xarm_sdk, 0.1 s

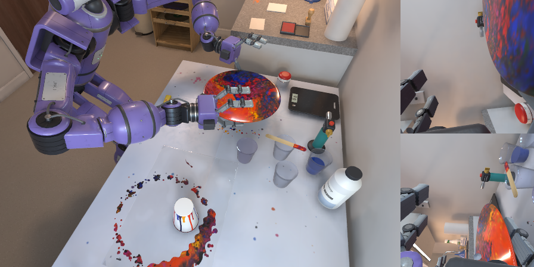R 777 -180 978, 93 37 -3, -7 10 -99, 128. L 770 111 977, 95 -30 -3, -7 -11 -99, 128. Camera 807 -749 1542, -20 59 -78, 95 31 -1
right.set_servo_cartesian([777.3, -179.9, 977.5, -91.8, 7.1, -68.4])
right.set_gripper_position(850)
left.set_servo_cartesian([770.1, 111.0, 977.4, -91.8, -7.1, -107.0])
left.set_gripper_position(850)

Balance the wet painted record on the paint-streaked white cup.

right.set_servo_cartesian([764.0, -229.8, 983.7, -91.9, 7.1, -70.4])
left.set_servo_cartesian([766.9, 61.1, 984.3, -91.8, -7.0, -108.9])
